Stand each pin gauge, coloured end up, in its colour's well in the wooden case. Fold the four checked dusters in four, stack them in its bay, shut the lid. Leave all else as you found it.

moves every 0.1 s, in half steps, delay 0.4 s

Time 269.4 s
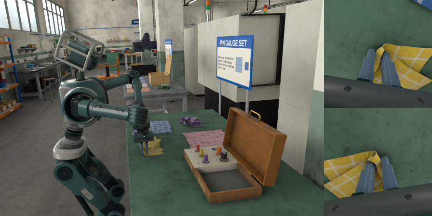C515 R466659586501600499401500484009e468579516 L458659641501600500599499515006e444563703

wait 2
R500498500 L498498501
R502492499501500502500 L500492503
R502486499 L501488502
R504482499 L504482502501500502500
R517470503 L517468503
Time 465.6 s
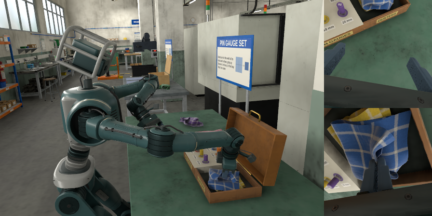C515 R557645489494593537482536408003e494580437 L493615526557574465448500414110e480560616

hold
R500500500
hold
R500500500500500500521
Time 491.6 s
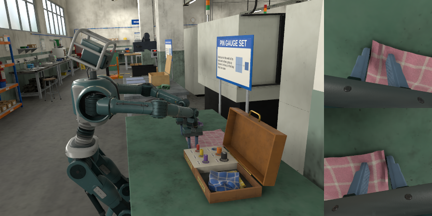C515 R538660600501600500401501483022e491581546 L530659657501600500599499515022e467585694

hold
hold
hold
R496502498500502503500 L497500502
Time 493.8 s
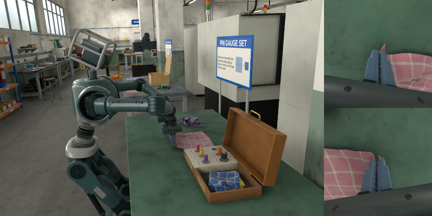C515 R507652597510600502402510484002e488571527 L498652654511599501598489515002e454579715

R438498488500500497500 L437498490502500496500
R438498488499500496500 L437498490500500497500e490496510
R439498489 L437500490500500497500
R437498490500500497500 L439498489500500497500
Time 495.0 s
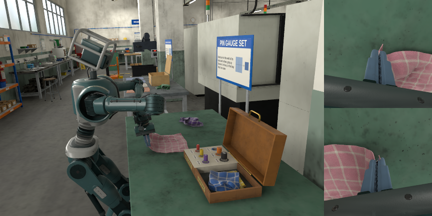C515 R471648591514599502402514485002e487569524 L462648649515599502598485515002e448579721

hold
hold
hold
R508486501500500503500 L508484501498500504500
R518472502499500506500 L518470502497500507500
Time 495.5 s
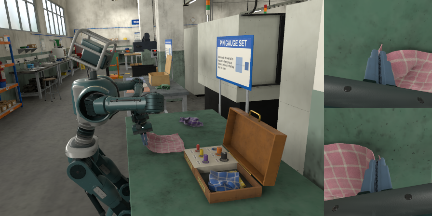C515 R469647591513599502402513485002e487568524 L460647648513599502598486515002e448579721

R524464503499500508500 L522464504499498508500
R522466504499500508500 L522466504500498507500
R522466504499498506500 L522466504500500507500
R523466501499498506500 L521466502499500508500
R529472504499500506500 L527472503
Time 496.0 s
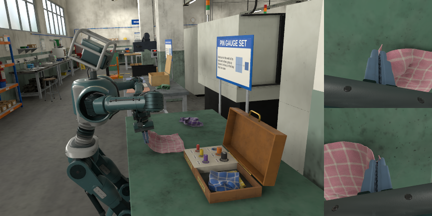C515 R472641591508600501402508484002e486565522 L463641649509600501598491516002e447576722

R535480505499500506500 L533480506501500504500e503482500
R536484506498500504500 L537484508501500504500
R538486505 L539484507500500503500
R536486506500500503500 L539484507500500503500
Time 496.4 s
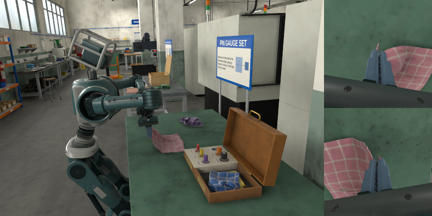C515 R477635592505600501401505484002e485562520 L468635649505600500599495516002e447572722

R539484507500500503500 L537484508500500503500
R539484507500500503500 L537486508500500503500
R539486507498500504500 L536486506498500504500
R539496507499500506500 L539496507499500506500
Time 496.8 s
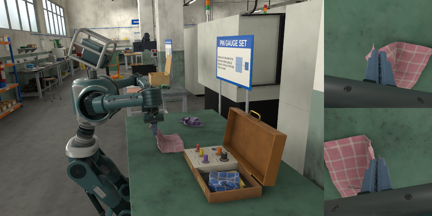C515 R485632593502600500401502484002e485561520 L476632651502600500599498515002e448570721

R541506506499500506500 L542506507500500507500
R543512506499500506500 L542512507500500507500
R542512507499500506500 L542512507499500506500
R542512507499500506500 L542512507499500506500
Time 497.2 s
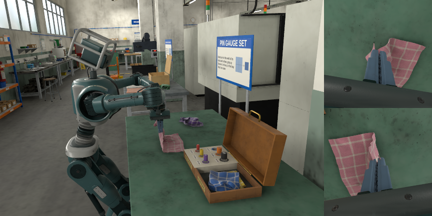C515 R494630595498600500401498484002e486561522 L485629652498600499599502515002e450569719

R539510507499500506500 L539512507
R525506504 L525508504500500503500
hold
R500500500
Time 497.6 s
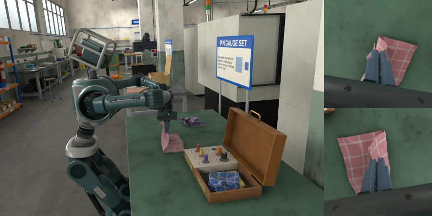C515 R502632596494600499401494484002e487563525 L493632653494600499599506515002e454571716

hold
hold
hold
hold
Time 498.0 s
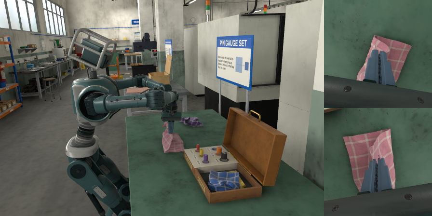C515 R505633596493600499402493484002e488564527 L496633654493600498599507515002e455571714

R507508500500500503500 L508506501500500503500
R513516498498500504500 L517514500501500504500
R518520497499502506500 L522518500499502506500
R518518497499502506500 L522518500499502506500
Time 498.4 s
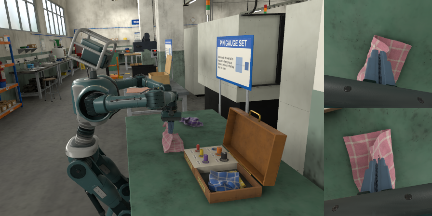C515 R505633596493600499402493484002e488564527 L496633654493600498599507515002e455571714

R518518497499502506500 L522518500499500506500
R516520499499500506500 L522518500501500504500
R516520499499500506500 L522516500501502504500
R516518499498502504500 L522516500499502506500
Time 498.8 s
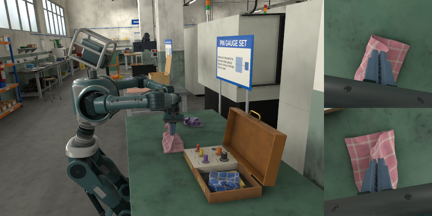C515 R508637596489599499402489485002e489567528 L501636654489599498598511514002e457573711

R516520499499502506500 L520518501497502507500
R516520499497502507500 L520522501499502508500
R516520499497502507500 L520522501500502507500
R515522497497502507500 L519522499499502506500
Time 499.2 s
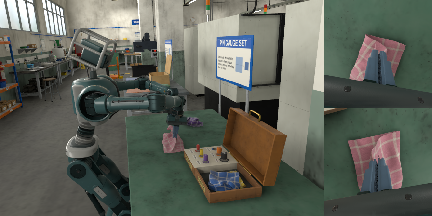C515 R512641595485599498402485486002e489570531 L505640653485599498598515514002e460575707

R515522497497502507500 L519522499499502506500
R516522499499502506500 L520522501497502507500
R516522499499502506500 L520522501497502507500
R516522499497502507500 L520522501499502506500
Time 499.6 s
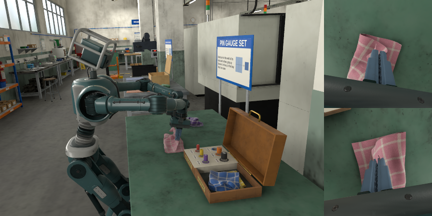C515 R515645595480598497403480487002e490573534 L509644653480598497597520512002e463578703

R514520500497502507500 L517520500499502506500
R513520498499502506500 L514520502499500506500
R512518499501500504500 L513520501501500504500
R512518499501500504500 L513518501501500504500
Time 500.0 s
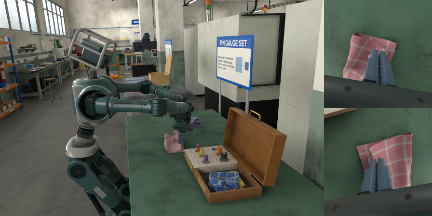C515 R518650595475597496404475489002e491577538 L514649653475597496596525510002e466581697

R513518501498500504500 L514518502501500504500
R513518501498500504500 L512518504501500504500
L508512501
R502504499 L503504500
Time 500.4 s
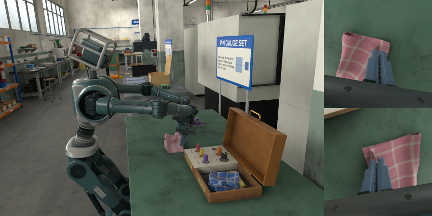C515 R521654594471596496405471490002e491580541 L517653653471596496595529510002e468584692

L500500500500500500500
hold
R499500498 L498498501
R490492497500498497500 L487490499500500497500
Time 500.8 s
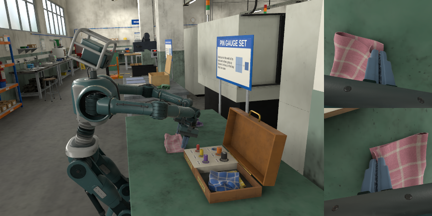C515 R523656595470595495405469490002e491582544 L518656653470595496595531510002e469586688

R481482497501498494500 L473480497501498494500
R476474497503498493500e501468470 L466474497501498492500
R473474497503498493500e499470467 L466474497503498493500
R473474497501496494500 L466476497503496493500e485476538
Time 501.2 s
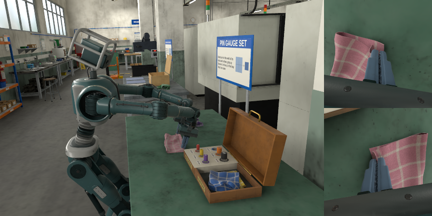C515 R522656595470595495405470489002e491581543 L517655653470595496595530510002e469585690

R473476497501496494500 L465476495501496494500
R476474497503498493500 L466474497501498494500
R476476497503498493500 L466476497501498494500
R476474497500496493500 L468474496501498492500
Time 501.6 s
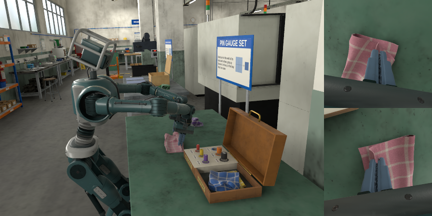C515 R516650594476597496404475487002e491575536 L510650652476597496596524512002e465581699

R473476497500496493500 L465476495501498492500
R467480494501498492500 L461480493503498493500
R458484493501500492500 L458484493503498493500
R454486490501500492500 L454486493501500492500
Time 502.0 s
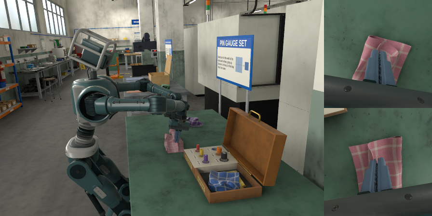C515 R511645594481598497403481485002e490571531 L503644652481598497597519514002e461577706

R453486492501500492500 L454486493500500490500
R454486490501500492500 L454486493501500492500
R454486490501500492500 L454486493501500492500
R454486490501500492500 L454486493501500492500
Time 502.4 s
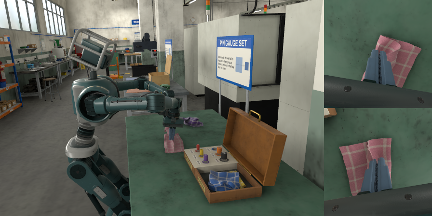C515 R503641593488599498402487484002e488567525 L494640650487599498598513515002e457575712

R454488490500500493500 L455488492501500492500
R457500491500500493500 L458500493503500493500
R461514493501500494500 L461514493503500493500
R464522494501500494500 L462522495501500494500
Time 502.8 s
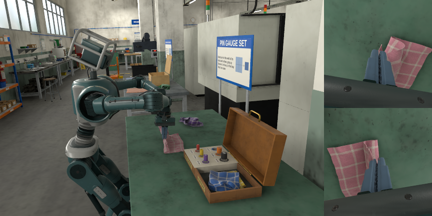C515 R492638591495600500401495484002e485565520 L483637649495600498599505515002e453573716

R463522492499500496500 L465522495501500494500
R463522492499500496500 L463522496501500494500e495502503
R464522494501500494500e501502502 L462522495501500494500e497504502
R464520494501500494500 L464520494501500494500
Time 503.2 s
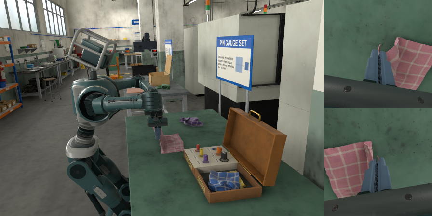C515 R485640590499600500401499484002e485565518 L476639647499600499599501515002e451574718

R463520492501500494500 L464520494502500496500
R463522492501500494500 L464522494501500494500
R464522494501500494500 L464522494501500494500
R468522496499500496500 L468524496502500496500
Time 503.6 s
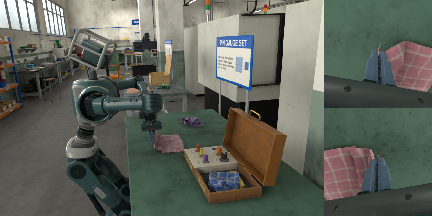C515 R477644588503600501401503484002e485566518 L468643646503600500599497515002e450575719

R472526495 L472526498
R477528494 L476526497500500497500
R477526494500500497500 L475526496
R475526496 L475526496
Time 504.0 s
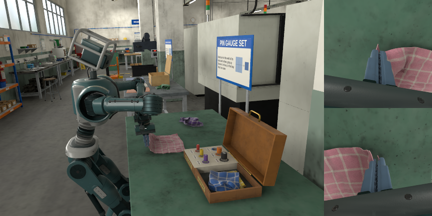C515 R469649587507600501402507484002e486569519 L460648645507600501599493515002e451579718

R477524494 L476526497502500499500
R486516498 L487516499
R494506499 L494506499
hold
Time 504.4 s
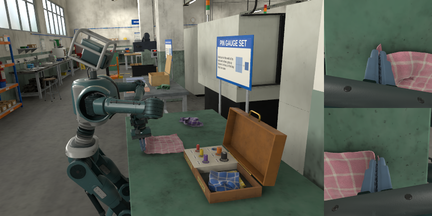C515 R463655586508600501402508484002e486574521 L454654644508600501598492515002e451583718

hold
hold
hold
R502500499500500500516 L501500502500500500516
hold
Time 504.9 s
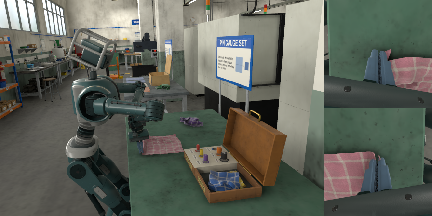C515 R462657586508600501402508484002e487576522 L453656644508600501598492515002e451585717

hold
hold
hold
hold
R500478500 L501480502
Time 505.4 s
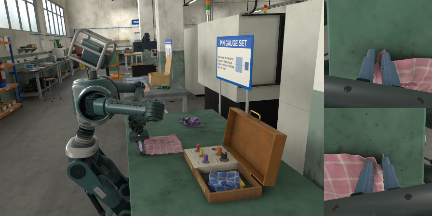C515 R462657586508600501402508484018e487576521 L453656644508600501598492515018e451585717

R500456500500500503500 L501458502500500503500
R501446502e497458495 L501450504499500506500
R501452502498500504500 L501454504
R500470503500500503500 L501470502
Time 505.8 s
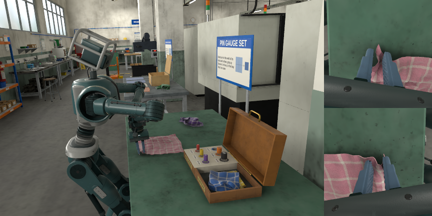C515 R462654586508600501402508484018e486575521 L453653644508600501598492515018e451584717

hold
hold
R500500500
hold
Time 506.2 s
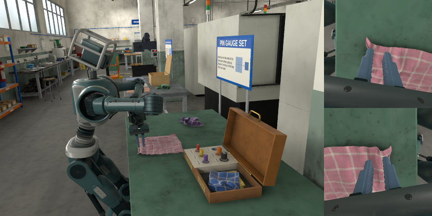C515 R462645587506600501401506484018e486568520 L453645645506600501599494515018e450579719

hold
R526474506500500503523 L527474503500500503523e500472503
R552448512 L553448507499500506500
R566434515500500503500 L566434507
R564436514498500504500 L565434509501500504500
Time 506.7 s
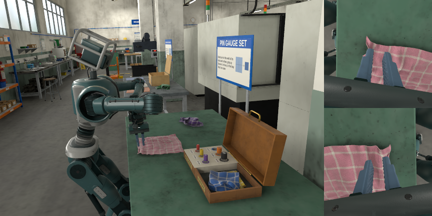C515 R462645586506600501401506484018e486568520 L453645645506600501599494515018e450579719

R564436514499500506500 L565434509501500504500
R564436514 L563436507498502504500
R564436514500500503500 L563436507498502504500
R558440513500500503500e498472511 L559440508501500504500
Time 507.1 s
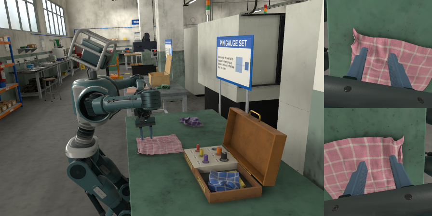C515 R476632589503600500401503484041e484561517 L468631646502600501599498515041e450570719

R537462508500500503500 L538462505
R514486502 L513486501500500500500
L500500500
hold
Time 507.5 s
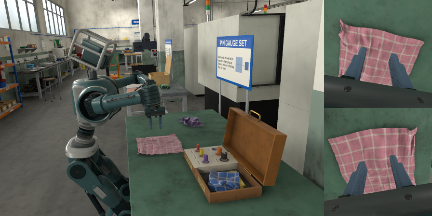C515 R488620592500600500401500484041e483555518 L479620648499600500599501515041e451564717

hold
hold
R500502500
hold
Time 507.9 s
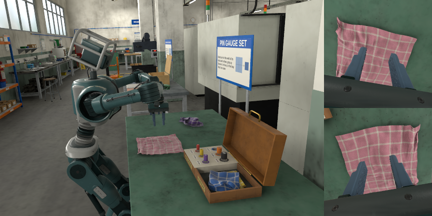C515 R489618592500600500401500484041e483554518 L481618648499600500599501515041e452563717

R500502500
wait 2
R499538496 L500538497
R499578488 L501578492
R499596484 L500596490
R500594486 L500594490e511540492
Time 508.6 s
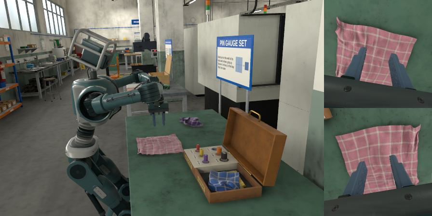C515 R489618592500600500401500484041e483555518 L481618648499600500599501515041e452563717

R498592487e504526499 L500594493500498497500e510538490
R500588486500500497500e503538498 L500590493
R499568491 L501568494
R500546497 L500544497
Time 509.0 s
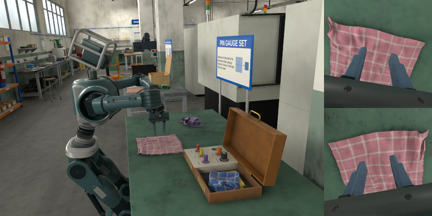C515 R489636589499600500401499484041e484564517 L481636646499600500599501515041e454572715

R500534500500500500500 L500532500
R500532500 L500530500
R500532500 L500530500
R500530500 L498528501
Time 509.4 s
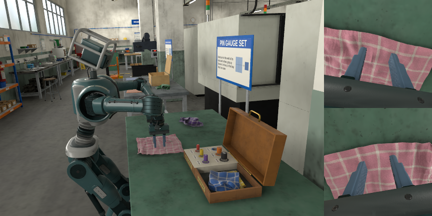C515 R489651587500600500401500484041e485571517 L481651645500600500599500516041e455578713

R501518502 L501518502
hold
R500500500 L500500500
hold
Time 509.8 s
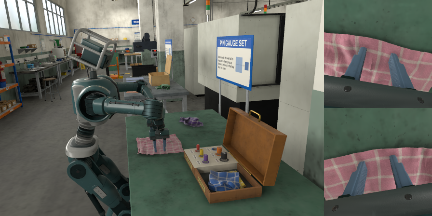C515 R489658587500600500401500484041e485574518 L481658645500600500599500516041e456582713

hold
R500502500 L500502500
R500504500 L500504500
R500506500 L500506500
R500506500 L500506500
R500506500 L500506500
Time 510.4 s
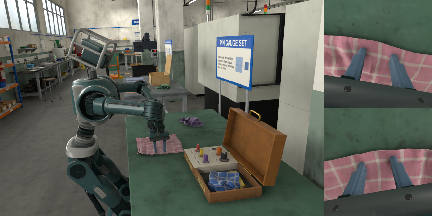C515 R489659587500600500401500484041e485575519 L481658645500600500599500516041e456582713

L500508500
hold
L500506500
hold
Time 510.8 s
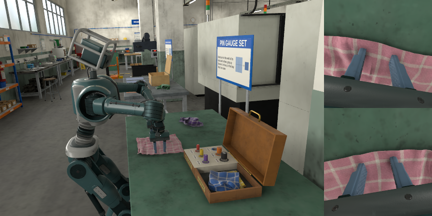C515 R489659587500600500401500484041e486575519 L481659645500600500599500516041e456583713

hold
R500506500500500500490 L500506500500500500490
R500506500500500500490 L500506500500500500490
R500506500500500500490 L500506500500500500490
R502504499500500500490 L501504502500500500490
R502504499500500500490 L501506502500500500490
R502506499500500500490 L501506502500500500490
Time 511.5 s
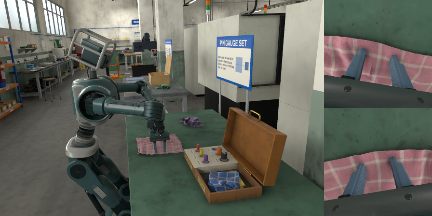C515 R489659587500600500401500484032e486575519 L481659645500600500599500516032e456583712

R500506500500500500490 L500506500500500500490
R500506500500500500493 L498504501500500500494
R500504500500500500494 L498506501500500500494
hold
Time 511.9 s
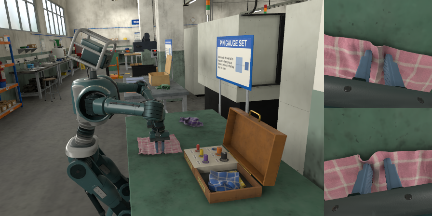C515 R489659587500600500401500484013e486575519 L481659645500600500599500516013e456583713

R502506499
hold
hold
hold
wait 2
